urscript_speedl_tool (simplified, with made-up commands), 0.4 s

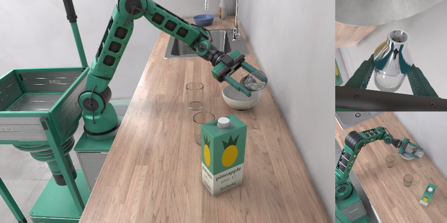R 272 455 822, 53 23 -82, 82 -40 41, 66. Camera 601, -5 54 84, 100 9 0

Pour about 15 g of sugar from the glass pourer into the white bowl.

speedl(in_tool([-0.004, 0.005, -0.004, -0.01, -0.06, -0.02]), a=5)
rq_move(144)
